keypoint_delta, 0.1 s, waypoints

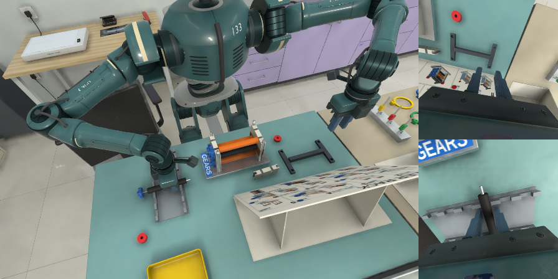R -166 633 301, 0 100 1, 26 1 -97, 27. L 359 509 416, 0 100 0, 97 0 25, 28. Base. Camera 661, -6 80 60, 100 7 0

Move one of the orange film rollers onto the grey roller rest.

R500494501500500498500500498 L500500500 B500500500
